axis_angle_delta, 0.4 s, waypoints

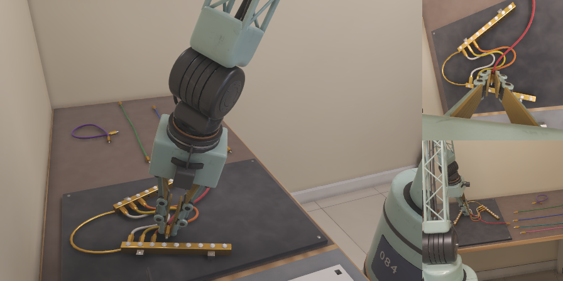R 638 -155 50, 15 -23 -96, -91 34 -22, 11. Base. Camera 751 384 547, -31 -82 -48, -94 34 2

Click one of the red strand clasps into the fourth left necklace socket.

position: 0.1 0.1 -0.3; rotation: 0.73 0.62 -0.29 0.1; gripper: 0.0
base: 0.0 0.0 0.0
